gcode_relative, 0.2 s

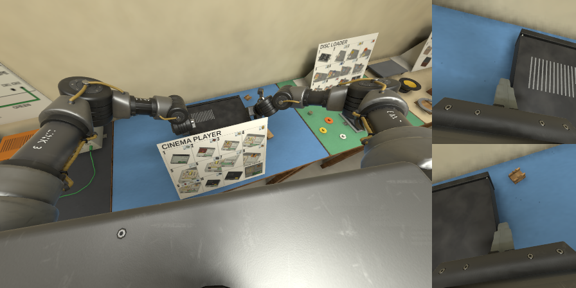R 636 -295 55, 57 7 -82, 11 -99 0, 0. L 594 79 59, 57 6 -82, 11 -99 0, 0. Base. Camera 116 -10 701, 47 -8 -88, -17 -99 0

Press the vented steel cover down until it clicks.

T1 G91 G1 X0.1 Y0.6 Z-0.4
T2 G91 G1 X0.4 Y-1.7 Z-4.1
